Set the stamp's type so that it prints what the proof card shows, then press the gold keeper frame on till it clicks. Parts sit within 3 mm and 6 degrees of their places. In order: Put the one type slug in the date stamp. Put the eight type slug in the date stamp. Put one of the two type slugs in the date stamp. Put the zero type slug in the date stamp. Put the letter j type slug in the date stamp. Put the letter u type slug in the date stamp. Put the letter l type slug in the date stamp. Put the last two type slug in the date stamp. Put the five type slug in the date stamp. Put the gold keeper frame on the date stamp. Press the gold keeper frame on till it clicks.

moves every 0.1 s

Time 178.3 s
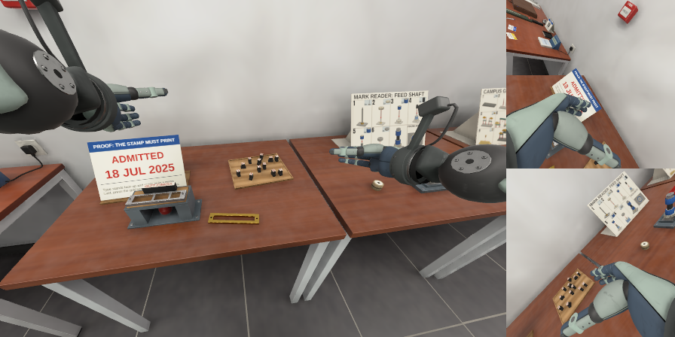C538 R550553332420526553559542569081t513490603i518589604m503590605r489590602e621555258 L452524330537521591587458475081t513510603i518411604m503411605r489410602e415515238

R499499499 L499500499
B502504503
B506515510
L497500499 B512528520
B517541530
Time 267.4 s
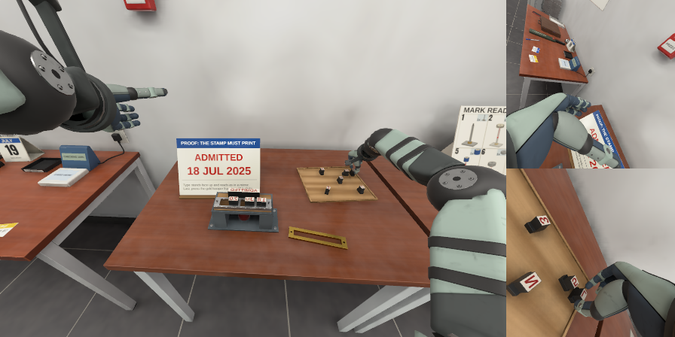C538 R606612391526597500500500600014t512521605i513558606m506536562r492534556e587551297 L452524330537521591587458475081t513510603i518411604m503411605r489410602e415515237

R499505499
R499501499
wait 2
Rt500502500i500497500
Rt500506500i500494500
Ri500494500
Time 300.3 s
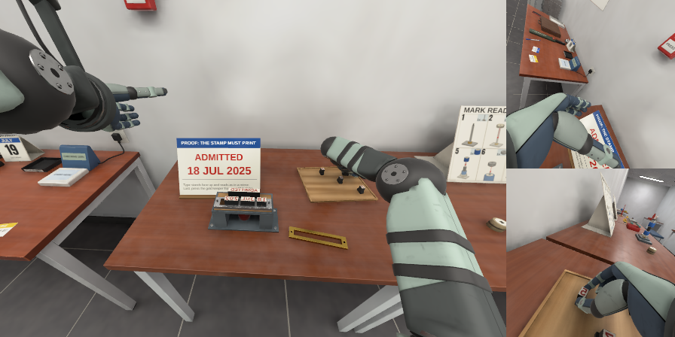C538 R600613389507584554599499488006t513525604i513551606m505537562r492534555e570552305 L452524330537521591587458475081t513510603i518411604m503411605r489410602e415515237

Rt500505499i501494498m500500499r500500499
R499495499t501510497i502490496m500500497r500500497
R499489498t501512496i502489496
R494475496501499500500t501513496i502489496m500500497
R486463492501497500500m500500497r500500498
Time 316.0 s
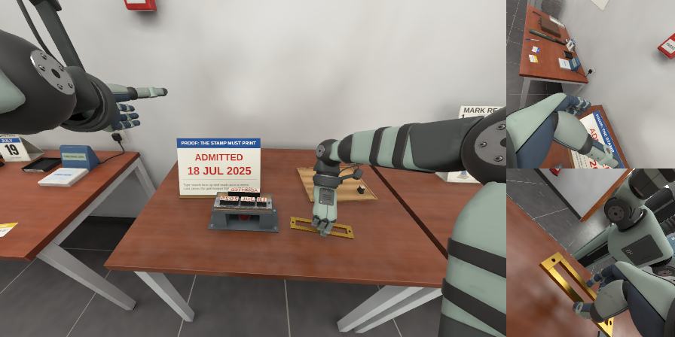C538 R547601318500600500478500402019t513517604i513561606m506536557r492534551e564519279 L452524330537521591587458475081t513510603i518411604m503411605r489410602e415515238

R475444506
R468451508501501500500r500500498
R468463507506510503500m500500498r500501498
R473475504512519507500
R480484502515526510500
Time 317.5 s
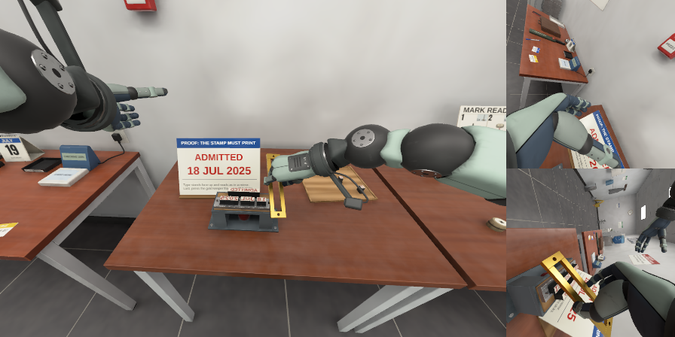C538 R515572326481585549402485488019t514518604i513561606m506537553r492536547e606535267 L452524330537521591587458475081t513510603i518411604m503411605r489410602e415515238

R481499504494529518500
R480500504492529517500
R481501504489529516500
R481503504487529514500e468479512
R482505504486529512500e461477513
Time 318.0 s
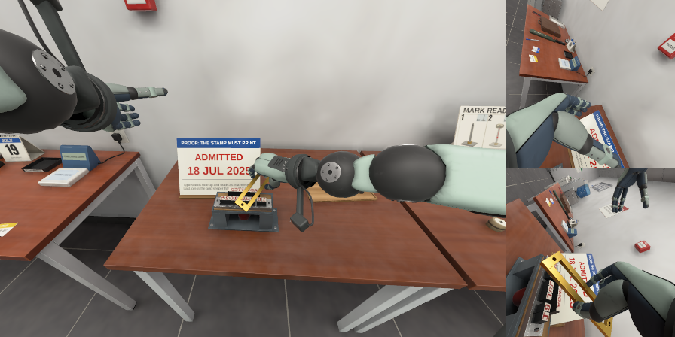C538 R505573329483588545423460549019t514518604i513561606m506537553r492536547e597528271 L452524330537521591587458475081t513510603i518411604m503411605r489410602e415515238

R483506504485530510500e452473508
R484507504484530508500
R486509503483530506500
R488511503482530504500
R490512504481529501500
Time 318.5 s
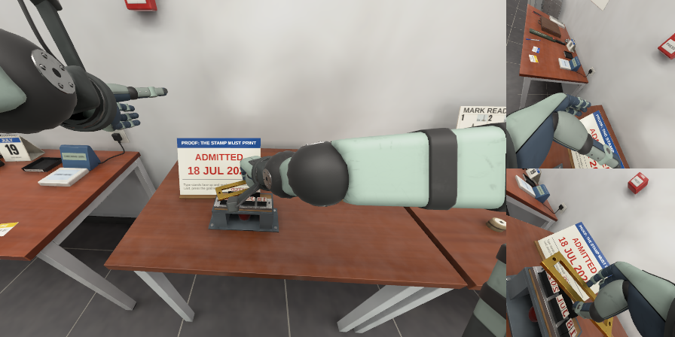C538 R497578331492597524468475591019t514518605i513561606m506537553r492536547e570516273 L452524330537521591587458475081t513510603i518411604m503411605r489410602e415515238

R492513504482527499500
R495515502485522498500
R497515501488517497500
R499511500493510498500
R500506500
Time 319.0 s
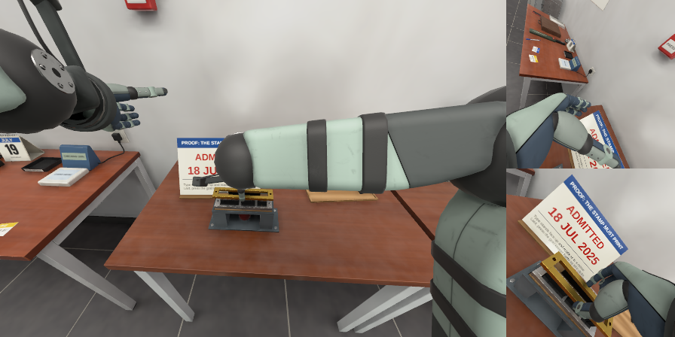C538 R495586331500600500504500600019t514518604i513561606m506537553r492536547e550516276 L452524330537521591587458475081t513510603i518411604m503411605r489410602e416515238

hold
hold
R501500499500500500500
hold
hold
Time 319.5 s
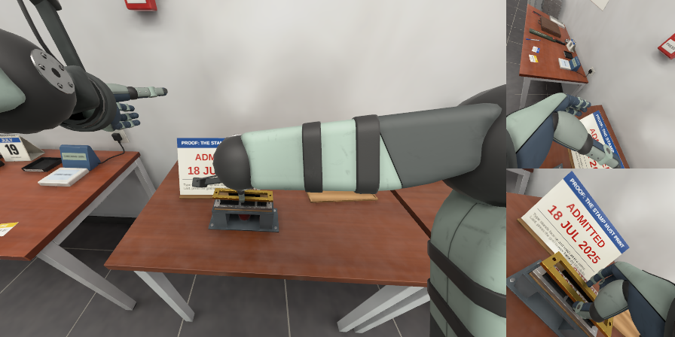C538 R495587331500600500504500600019t514518604i513561606m506537553r492536547e550517276 L452524330537521591587458475081t513510603i518411604m503411605r489410602e415515238

hold
hold
R501500498503500500500
R502502496509501500500
R502504495512501500500
R501505495512501500500
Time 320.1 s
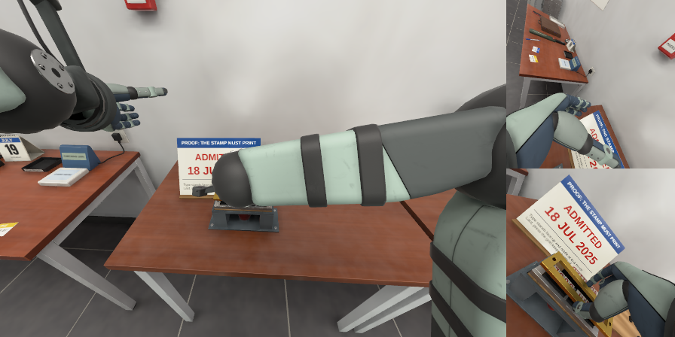C538 R495587331500600508505492600019t514518604i513561606m506537553r492536547e549516275 L452524330537521591587458475081t513510603i518411604m503411605r489410602e415515238

R500504497509501500500
R498502498
R498501499501500499500
R499501499500500497500
R500502500500500497500
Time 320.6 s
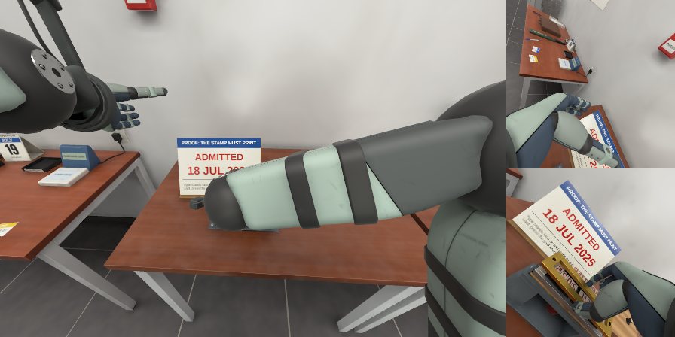C538 R494589330501598519505481598019t514518605i513561606m506537553r492536547e545515273 L452524330537521591587458475081t513510603i518411604m503411605r489410602e415515238

R501501501500500498500
R502500501499500499500
R502500501496500500500
R502501501494500501500
R501502500495500501500
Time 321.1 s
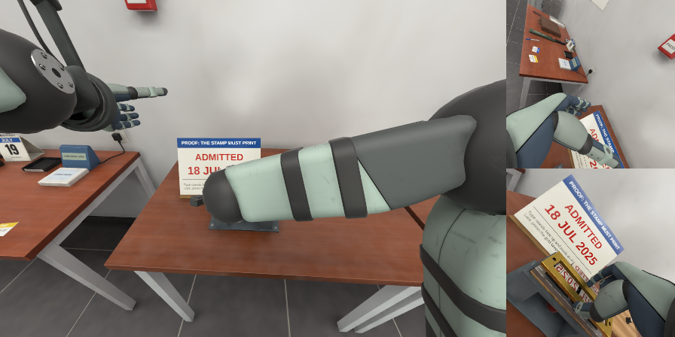C538 R495590331504599514505486599019t514518604i513561606m506537553r492536547e545516275 L452524330537521591587458475081t513510603i518411604m503411605r489410602e415515238

R501502500496500500500
R501503499497500500500
R501502499498500500500
hold
hold
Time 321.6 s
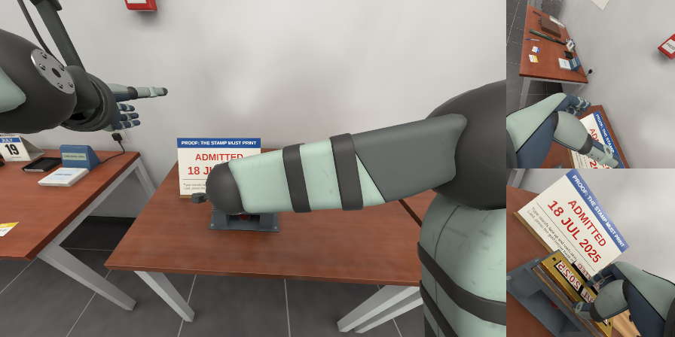C538 R495592331504600509505491599019t513517605i513560606m506537553r492536547e546517276 L452524330537521591587458475081t513510603i518411604m503411605r489410602e415515238

R500500499
hold
Rt501509498i500491498
Rt500502500i500498500
R501499498t500499500i500501500
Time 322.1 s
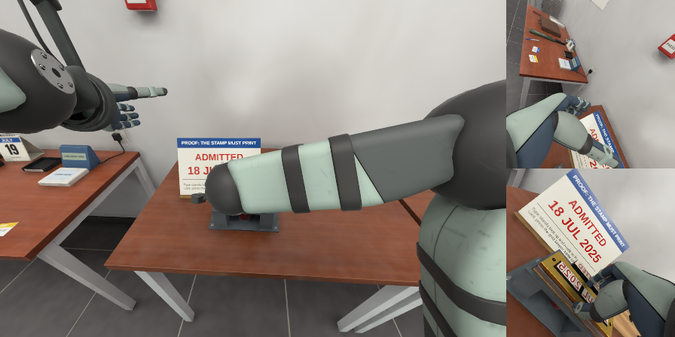C538 R495592331504600509505491599020t513517605i513561606m506537553r492536547e546517276 L452524330537521591587458475081t513510603i518411604m503411605r489410602e415515238

R501499497
Rt500499500i500501500
R501499498i500501500
R501498498t500497500i500503500
R501496498i501503500
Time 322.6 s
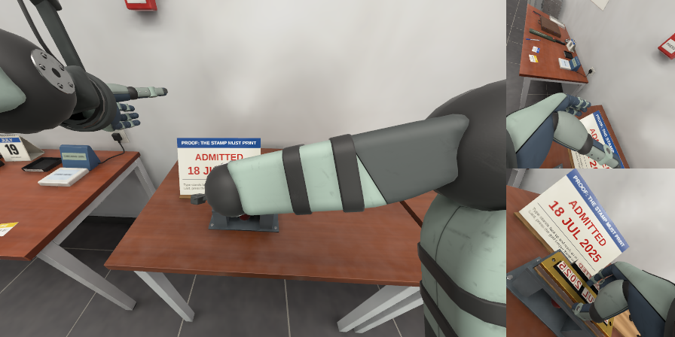C538 R495592330504600509505491599023t513515605i513563606m506537553r492536547e546517276 L452524330537521591587458475081t513510603i518411604m503411605r489410602e415515238

R501495499t500498500
R501495499
R500495499499500501500i499500500m500499504r500499504
R499495500t500501500m500500505
R498495501498499501500i499499500m500500505r500499505
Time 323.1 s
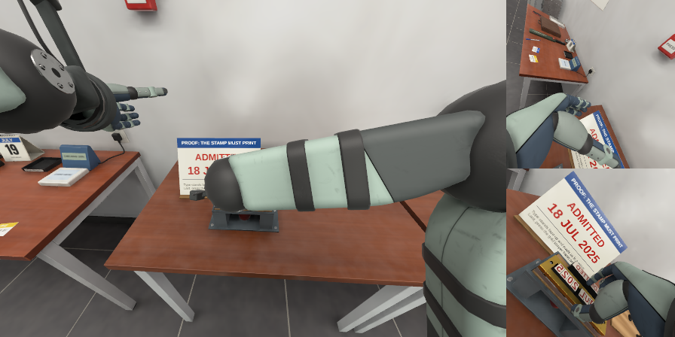C538 R494589330503600508505492600026t513513605i513565606m506537556r492535550e546516275 L452524330537521591587458475081t513510603i518411604m503411605r489410602e415515238

R496495501496499502500t499501500m500500505r500499505
R495496502496499502500m499500504
R497497501m499500504
R499499500499500501500r500500501
Rm500500501
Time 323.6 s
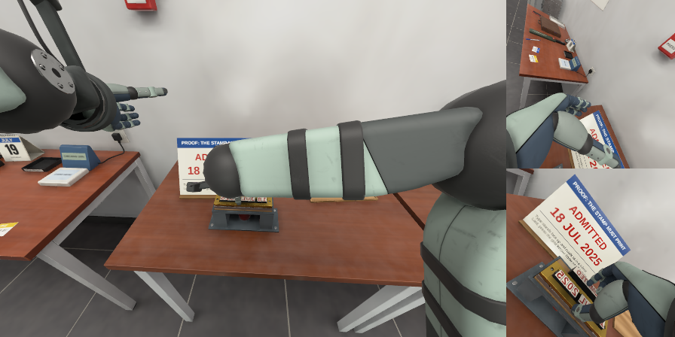C538 R492588331501600503504497600024t512514605i513565606m505537562r492534555e547517276 L452524330537521591587458475081t513510603i518411604m503411605r489410602e415515238

R500499499
hold
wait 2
R501501500t500503500i500496500
Rt500505500i500494500e500503505
R501502499t500505500i500494500
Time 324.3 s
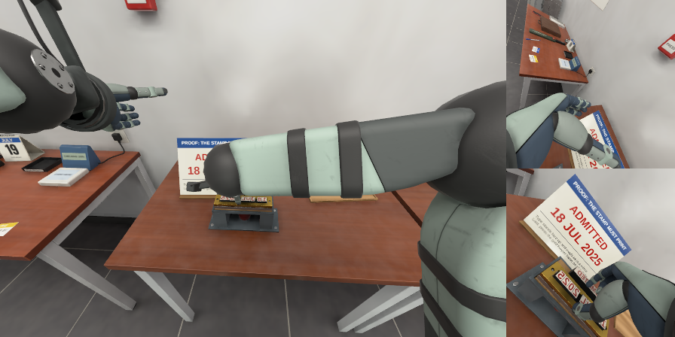C538 R492588331500600503504497600021t512516605i513562606m505537562r492534555e547517277 L452524330537521591587458475081t513510603i518411604m503411605r489410602e415515238

R501501499t500505500i500493500
R501501499t500505500
R501501499t500505500
R501502499t500502499i500496499
R500502499t501507498i501492498m500500499r500500499
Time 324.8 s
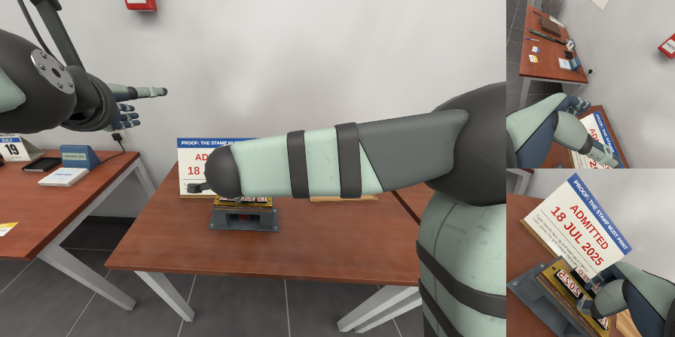C538 R492589331500600503504497600011t513523605i513555606m505537562r492534555e547517277 L452524330537521591587458475081t513510603i518411604m503411605r489410602e415515238

R500502499t500502500i500499500m500500501r500500501
R501501499
Rm500500501r500500501
R501500499i499502500
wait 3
R501502499
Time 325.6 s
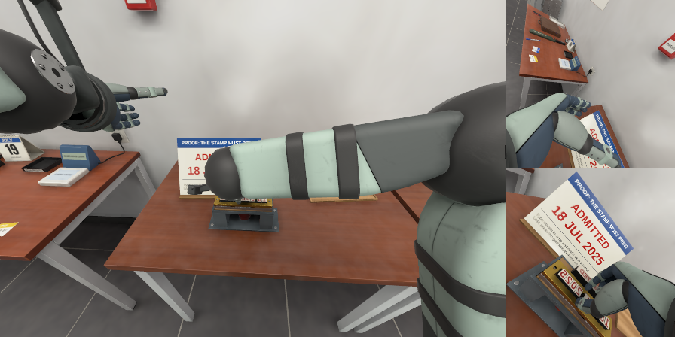C538 R492590331500600503504497600009t513524605i513554605m505537563r492534556e547518278 L452524330537521591587458475081t513510603i518411604m503411605r489410602e415515238

R501505499
R501507500
R501507500
R501510500
R501512500
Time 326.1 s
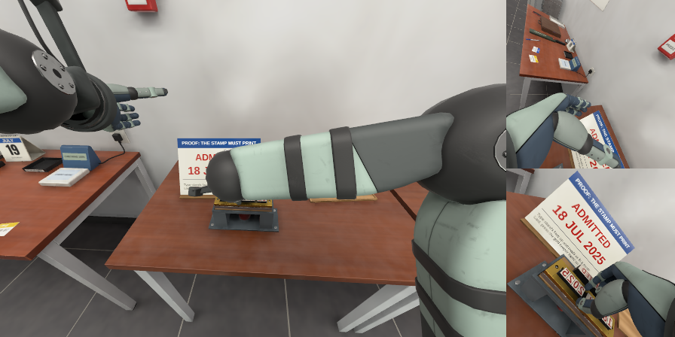C538 R492592332500600503504497600008t512525604i513554605m505537563r492534556e546518279 L452524330537521591587458474081t513510603i518411604m503411605r489410602e415515239

R502514501t501499500
R502515501
R502516501
Rt502499501
Ri500499500
Rt502505499i501494498m500500499r500500499
Rt502510498i502489497m500500497r500500497
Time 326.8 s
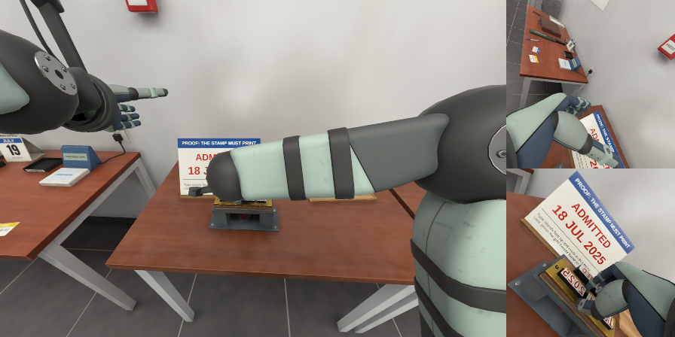C538 R492592332499600503504497600009t511524604i513554605m505537563r492534556e546519280 L452524330537521591587458474081t513510603i518411604m503411605r489410602e415515239

Rt502513497i502486496
R502516501m500500497
R501500502500500500500t502512497i502488496r500500498
R501495501499500499500t502505500i501497499r500500499
R501489500t501487501i500513501m500500501r500500502
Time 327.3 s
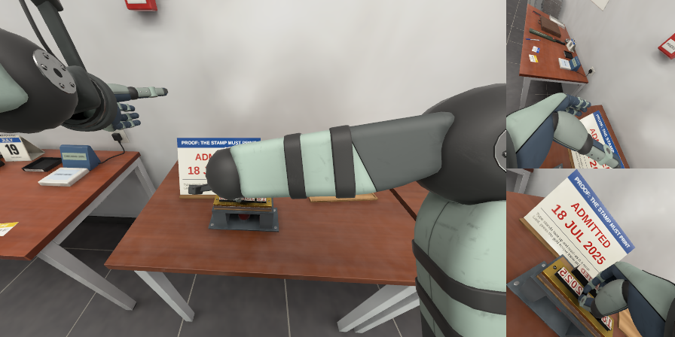C538 R492591332500600502505498600000t513531602i514546603m505537559r492534552e546518278 L452524330537521591587458475081t513510603i518411604m503411605r489410602e415515238

R501486497t500473502i499528502m500500502r500500503
R502485496502499500500t500474501i499526501r500500503
R508479494504499502500m500500502
R517472491507500505500
R530470484511500508500i500502500
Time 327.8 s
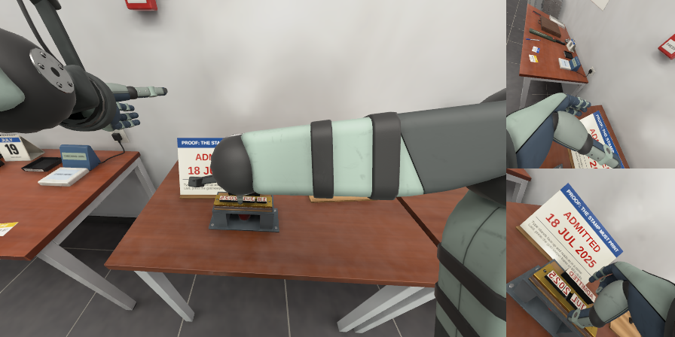C538 R495581330497600508504493600040t513504604i513575605m505537562r492534555e553514273 L452524330537521591587458475081t513510603i518411604m503411605r489410602e416515238

R541472477514500510500
R545477474515500511500e565502479
R543481476515500511500e561511486
R533487483511500508500
R522492489506500504500
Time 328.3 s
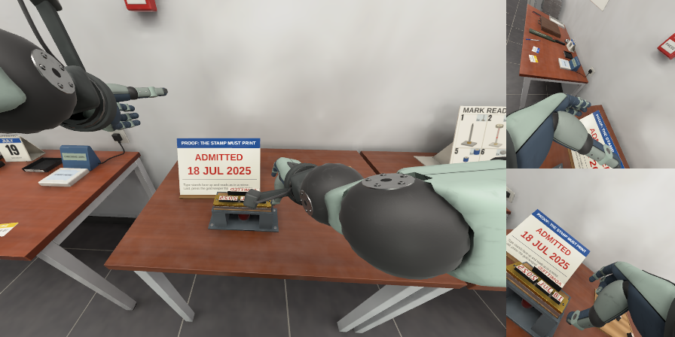C538 R514570320479593531507470595041t513503604i513576605m505537562r492534555e583516262 L452524330537521591587458474081t513510603i518411604m503411605r489410602e415515238

R511495493503500502500
R506497495
hold
hold
hold
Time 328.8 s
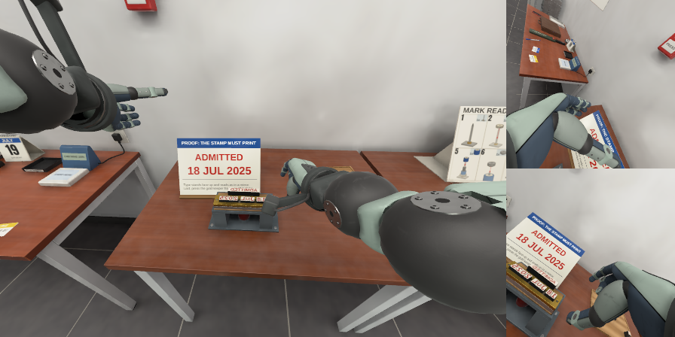C538 R519568318477591535508466594041t513503604i513576605m505537562r492534555e588517259 L452524330537521591587458475081t513510603i518411604m503411605r489410602e415515238

hold
hold
hold
hold
hold
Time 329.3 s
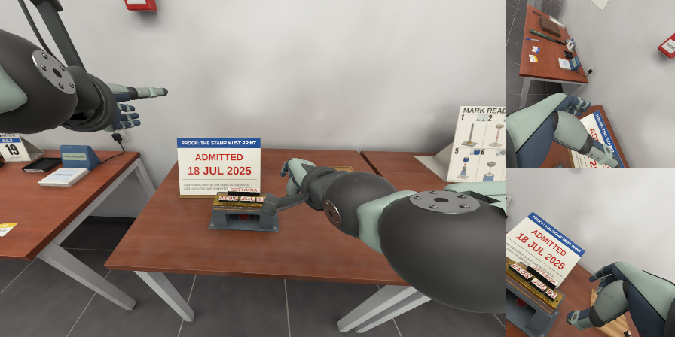C538 R519568318477591534508466594041t513503604i513576605m505537562r492534555e588517259 L452524330537521591587458475081t513510603i518411604m503411605r489410602e415515238

hold
hold
hold
hold
hold
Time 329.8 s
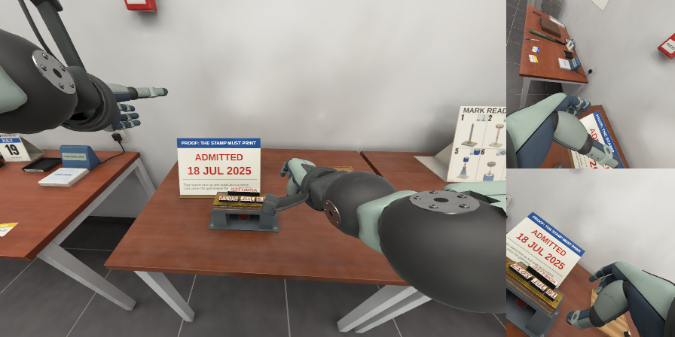C538 R519568318477591534508466594041t513503604i513576605m505537562r492534555e588517259 L452524330537521591587458475081t513510603i518411604m503411605r489410602e415515238

done
